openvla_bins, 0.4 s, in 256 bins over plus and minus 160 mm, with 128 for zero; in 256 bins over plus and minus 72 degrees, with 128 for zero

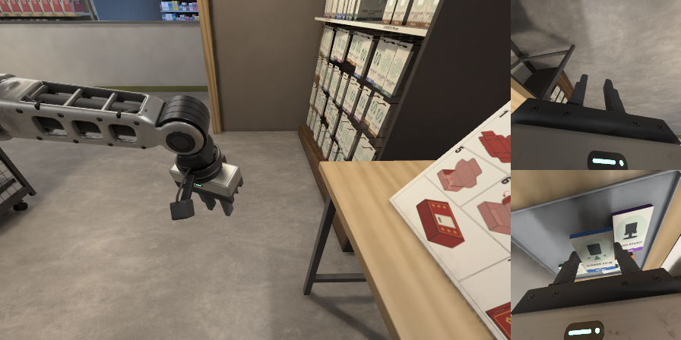R 734 243 224, 1 59 81, -100 4 -1, 62. L -73 74 449, 10 64 76, -92 -23 31, 30. Base. Camera 389, 0 -81 -59

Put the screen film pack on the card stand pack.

80 128 127 128 127 130 134 128 128 128 128 128 128 70 128 128 128
